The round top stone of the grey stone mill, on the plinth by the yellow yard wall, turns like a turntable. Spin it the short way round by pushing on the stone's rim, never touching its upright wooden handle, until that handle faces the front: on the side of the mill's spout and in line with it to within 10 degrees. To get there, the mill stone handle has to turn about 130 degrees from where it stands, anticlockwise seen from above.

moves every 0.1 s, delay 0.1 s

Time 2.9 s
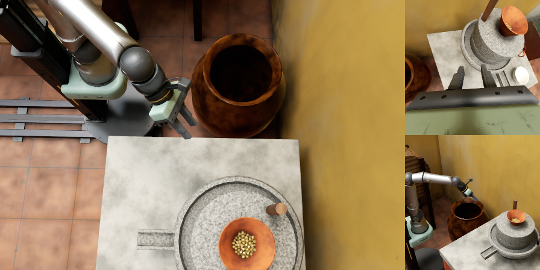C576 R497716310554569451467463413036e398668400

R541517498494501482500
R543518500495500482489
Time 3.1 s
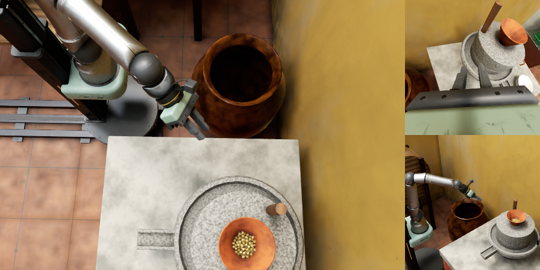C576 R506720310562558448462464415024e401668398

R546520503496499481500
R548521505497498481487
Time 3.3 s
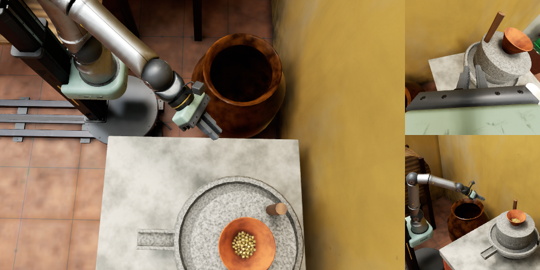C576 R516725310570547446457467416013e406669395

R549522506499498483500
R549524506501498484500e534511472
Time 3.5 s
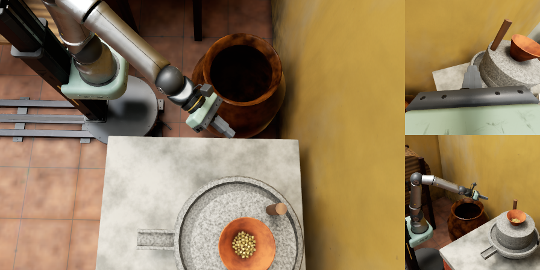C576 R526729312576537447454472415000e414671390

R549525504503500486500
R544525497505503489500
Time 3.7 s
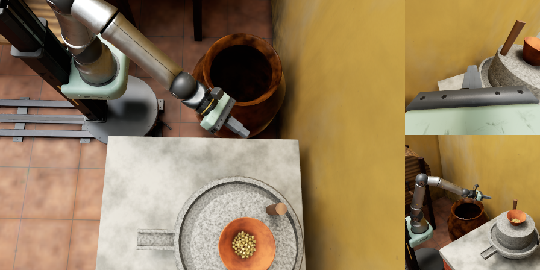C576 R537735312580530448452480415000e422674383

R536525488505508491500
R525524477505514493500
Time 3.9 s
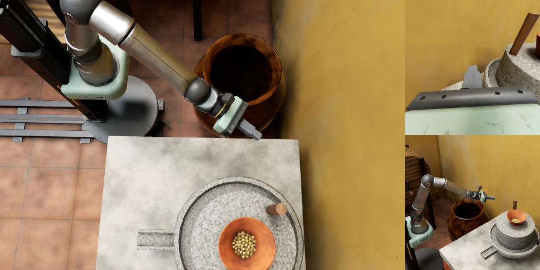C576 R546741310579527444446487417000e431678380

R516520474505516495500
R509515473504517496500
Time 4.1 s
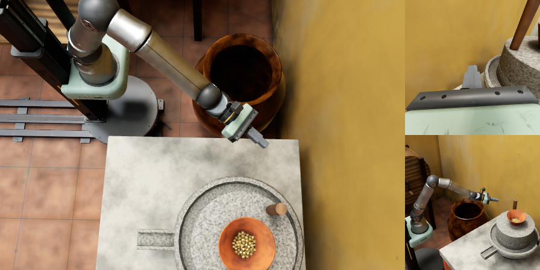C576 R550745304573526436436492424000e440682379

R504512473504518496500
R501510475503519496500
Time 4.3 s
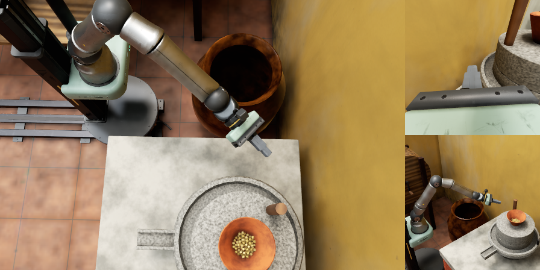C576 R551748298564526428426496433000e447686380

R498508475502519497500e525517502
R496507476501519498500
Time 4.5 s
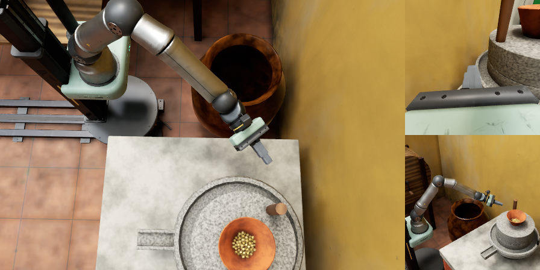C576 R551750293553526420417499445000e452690381

R494507477500519499500
R494506480500519500500
